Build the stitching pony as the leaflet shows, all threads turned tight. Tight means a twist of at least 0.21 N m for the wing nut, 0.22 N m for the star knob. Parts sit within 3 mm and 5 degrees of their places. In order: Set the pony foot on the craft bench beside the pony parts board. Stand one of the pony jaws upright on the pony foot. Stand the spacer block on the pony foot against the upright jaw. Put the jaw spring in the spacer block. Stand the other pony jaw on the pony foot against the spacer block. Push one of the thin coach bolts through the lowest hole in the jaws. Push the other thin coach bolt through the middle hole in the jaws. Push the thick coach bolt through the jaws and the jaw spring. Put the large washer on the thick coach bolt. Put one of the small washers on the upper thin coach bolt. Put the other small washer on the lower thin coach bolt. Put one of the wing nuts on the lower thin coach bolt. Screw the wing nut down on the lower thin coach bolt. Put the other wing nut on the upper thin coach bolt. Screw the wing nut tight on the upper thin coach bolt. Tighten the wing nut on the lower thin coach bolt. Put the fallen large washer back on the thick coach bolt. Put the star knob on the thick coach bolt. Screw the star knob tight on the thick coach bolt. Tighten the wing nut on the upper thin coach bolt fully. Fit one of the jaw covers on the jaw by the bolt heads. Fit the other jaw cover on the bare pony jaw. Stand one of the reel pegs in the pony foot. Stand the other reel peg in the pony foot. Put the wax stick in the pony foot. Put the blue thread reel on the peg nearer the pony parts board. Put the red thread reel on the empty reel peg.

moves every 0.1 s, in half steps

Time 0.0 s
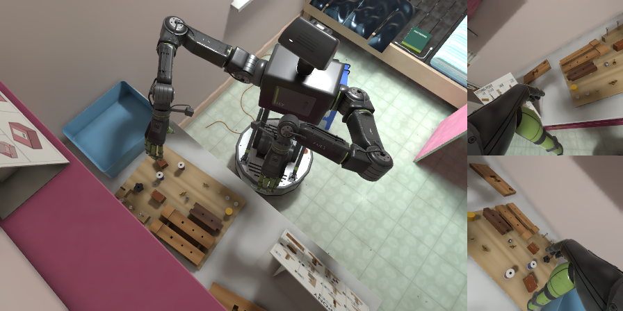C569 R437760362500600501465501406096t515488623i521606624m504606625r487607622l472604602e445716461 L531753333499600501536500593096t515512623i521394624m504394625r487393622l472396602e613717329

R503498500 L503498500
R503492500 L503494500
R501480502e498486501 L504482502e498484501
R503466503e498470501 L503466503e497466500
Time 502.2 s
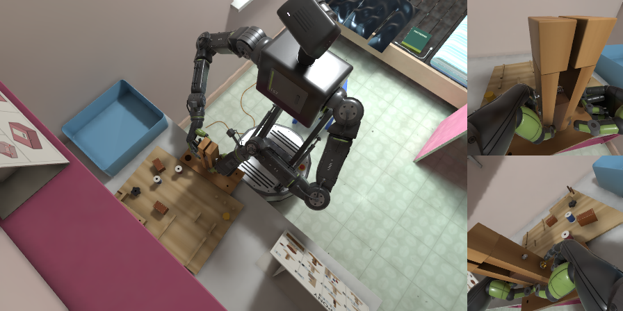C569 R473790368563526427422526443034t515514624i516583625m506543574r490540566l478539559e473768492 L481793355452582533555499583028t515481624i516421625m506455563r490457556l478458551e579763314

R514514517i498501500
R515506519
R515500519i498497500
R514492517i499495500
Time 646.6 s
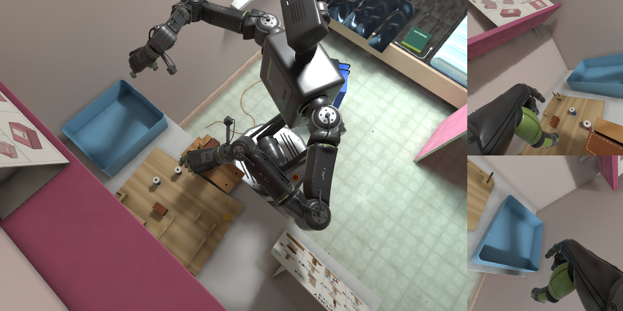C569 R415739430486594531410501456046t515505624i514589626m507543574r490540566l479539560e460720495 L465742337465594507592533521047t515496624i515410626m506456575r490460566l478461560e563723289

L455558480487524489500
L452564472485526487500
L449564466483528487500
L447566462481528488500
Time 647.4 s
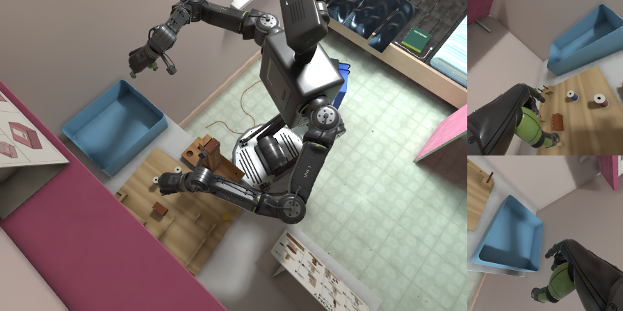C569 R415739430486594531410501456046t515505624i514589626m507543574r490540566l479539560e460720495 L441771322482598491596515475047t515496624i515410626m507456575r490460566l478461560e547730295

L436566467476528494500e435512535
L440564469476526496500
L450572468478526496500
L461574467478526498500
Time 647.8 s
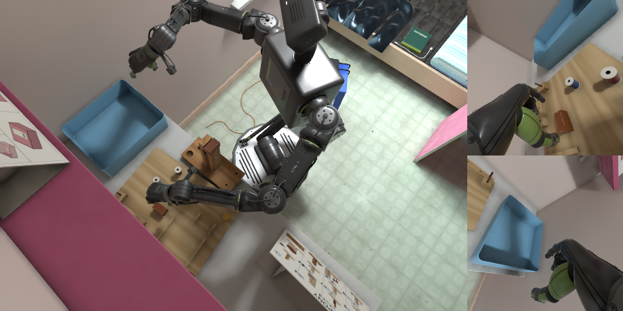C569 R415739430486594531410501456046t515505624i514589626m507543574r490540566l479539560e460720495 L429787314483596478589505455047t515496624i515410626m506456575r490460566l478461560e534734303

L476566470482522501500
L488550475486516501500
L497528486
L502508498498502500500
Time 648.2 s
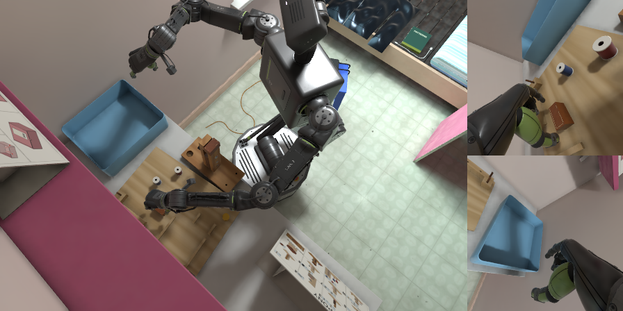C569 R415739430486594531410501456046t515505624i514589626m507543574r490540566l479539560e460720495 L426796310481594472584501446047t515496624i515410626m506456575r490460566l478461560e529739308

hold
hold
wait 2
L502496500
L500496500
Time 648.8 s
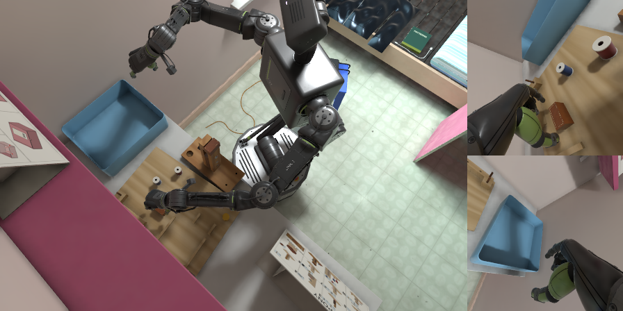C569 R415739430486594531410501456046t515505624i514589626m507543574r490540566l479539560e460720495 L426796310481594472584501446047t515496624i515410626m507456575r490460566l478461560e529739309

hold
L502496500
hold
hold
L506512502500502500500
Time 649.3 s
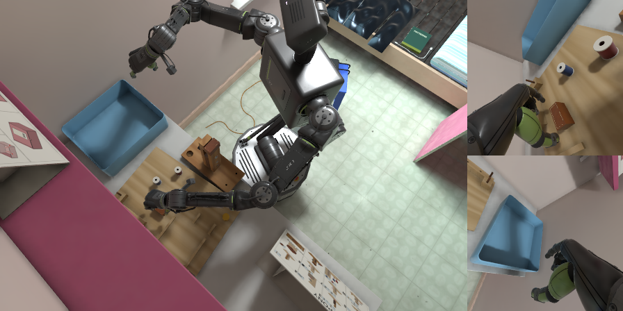C569 R415739430486594531410501456046t515505624i514589626m507543574r490540566l479539560e460720495 L425796310481594472584501446047t515496624i515410626m506456575r490460566l478461560e529739309

L508526503500504500500
L506530502
L502524500
L502522502
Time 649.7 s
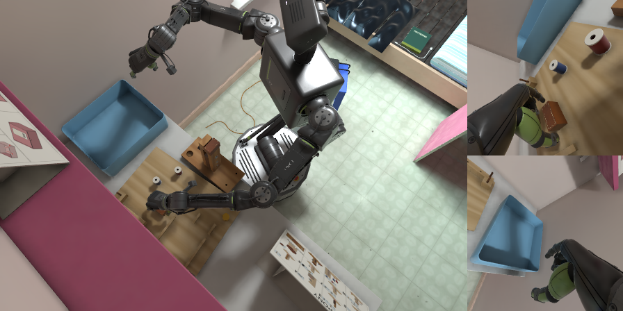C569 R415739430486594531410501456046t515505624i514589626m507543574r490540566l479539560e460720495 L426803310481594473583501445047t515496624i515410626m506456575r490460566l478461560e529743310

L504516500
L504510500
hold
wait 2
Lt500494500i500503500
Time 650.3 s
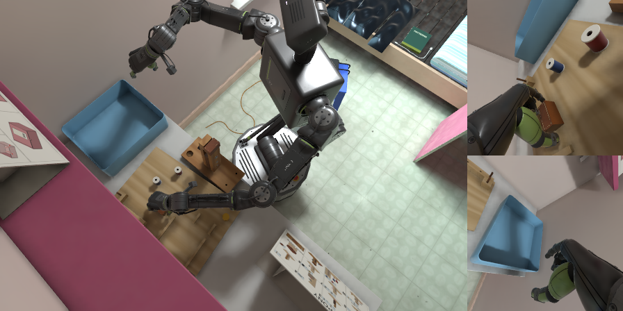C569 R415739430486594531410501456046t515505624i514589626m507543574r490540566l479539560e460720495 L426805310481594473583501445047t515496624i515410626m506456575r490460566l478461560e528744311

hold
hold
Lt500496500i500503500
Lt500496500i500503500
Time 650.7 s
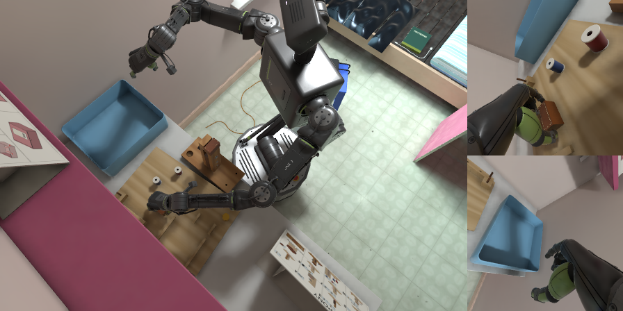C569 R415739430486594531410501456046t515505624i514589626m507543574r490540566l479539560e460720495 L426805310481594473583501445039t515489624i515414626m506456575r490460566l478461560e528744311

Lt500496500i500503500
Lt500497500i500503500
Lt500497500i500504500
Lt500497500
Lt500501500i500500499
Lt501494499i501506499m500500498r500500499l501500499
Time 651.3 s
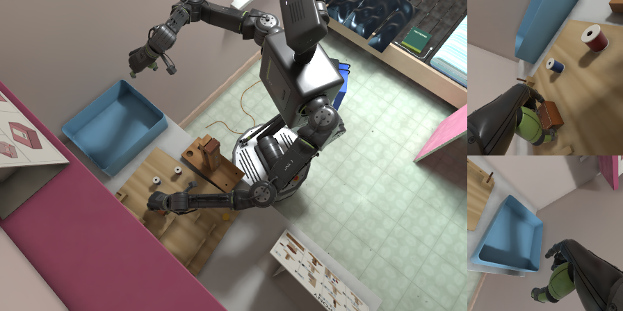C569 R415739430486594531410501456046t515505624i514589626m507543574r490540566l479539560e460720495 L426805310481594473583501445034t515486624i515418626m506456575r490460566l478461560e528744311

Lt501487499i501513499m500500497r500500497l501500497
Lt501482498i501517499m500500497
Lm500500497r500500497
L502490500t501482497i502518497m500500497r500500497l501499497
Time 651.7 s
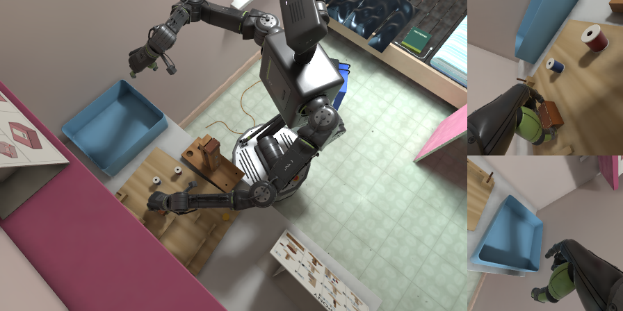C569 R415739430486594531410501456046t515505624i514589626m507543574r490540566l479539560e460720495 L426805310481594473583501445032t515484624i515419626m507456571r490460563l479461557e528744311

L502480500m500500497
L504464500m500500497r500500497
L504446500m500500497r500499497l500500498e505468486
L505426508496506500500
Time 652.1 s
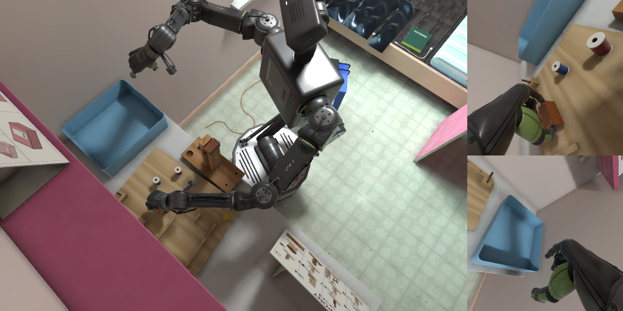C569 R415739430486594531410501456046t515505624i514589626m507543574r490540566l479539560e460720495 L426798310481594472583501445032t515484624i516419625m507456567r490460560l479460554e529740309

L508410525492516499500i501518498m500500497r500499497l500500498
L517404538490526499500
L527404542488532499500
L536408545488534499500m500499498r500499499l500499499
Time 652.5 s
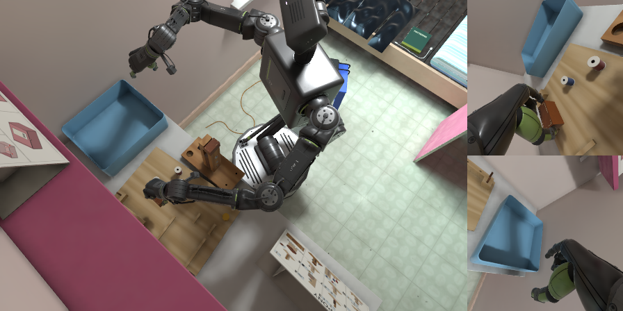C569 R415739430486594531410501456046t515505624i514589626m507543574r490540566l479539560e460720495 L429778317475592469572496431032t515484624i515419625m507456564r490459557l479460552e532731304

L545412544488534499500e518458481
L551416542490536499500e526460480
L557420543492538501500r499499499l500499499e528466480
L561426543494538502500
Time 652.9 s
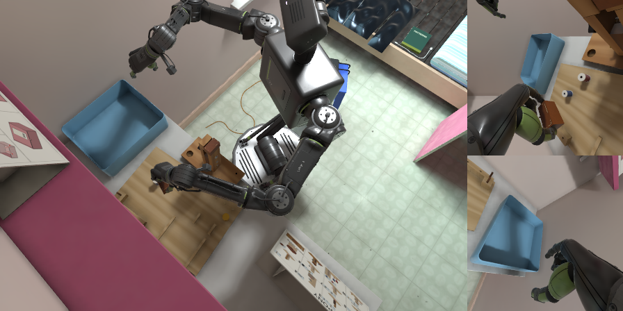C569 R415739430486594531410501456046t515505624i514589626m507543574r490540566l479539560e460720495 L439760326466589469552490415032t515484624i515419625m507455563r490458556l478459551e538723299

L563428543496536500500
L565436543498536500500
L565440543500538500500
L563446543500538500500
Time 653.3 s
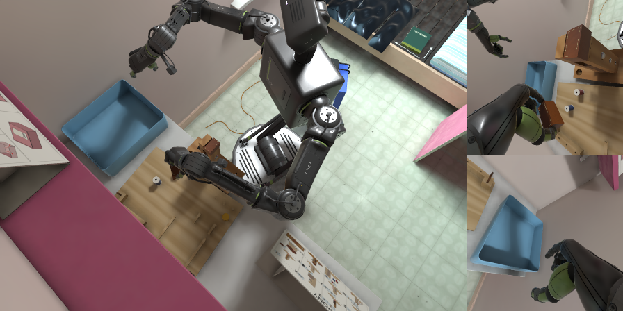C569 R415739430486594531410501456046t515505624i514589626m507543574r490540566l479539560e460720495 L452746336457588477527488404032t515484624i515419625m507455563r490458556l478458551e544719296

R502498500 L559450543500538498500
L557458545502538496500
L553464544502538496500e502486500
L549470542504538496500
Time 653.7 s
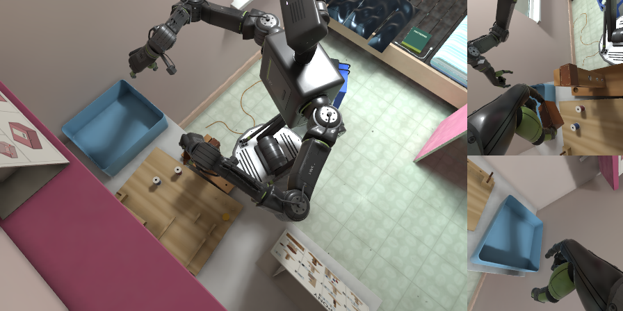C569 R415739430486594531410501456046t515505624i514589626m507543574r490540566l479539560e460720495 L464736345453588490499488401032t515484624i515419625m507455563r490458556l478458551e546716295

L545476540504538494500
L541482539504538494500
L535490537505536492500
L527498534505536490500
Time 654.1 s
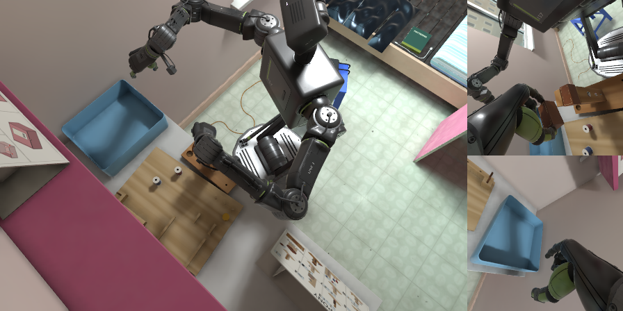C569 R415739430486594531410501456046t515505624i514589626m507543574r490540566l479539560e460720495 L473733354456590505471491405032t515484624i515419625m507455563r490458556l478458551e544716296

L521504532505536490500
L516512527503534490500
L510518523503534488500
L506522521503532488500
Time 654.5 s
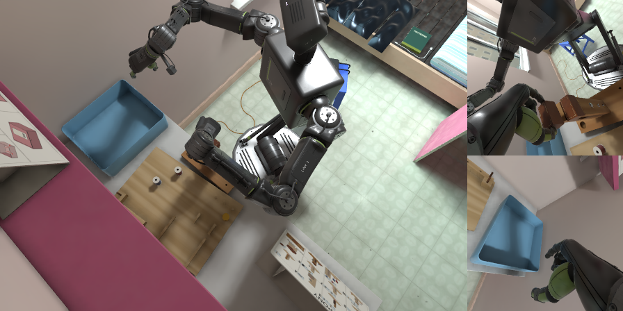C569 R415739430486594531410501456046t515505624i514589626m507543574r490540566l479539560e460720495 L477736361466592518446497416032t515484624i515419625m507455563r490458556l478458551e537718300

L503520514501526490500e470508520
L501514508500516494500e483502513
hold
hold
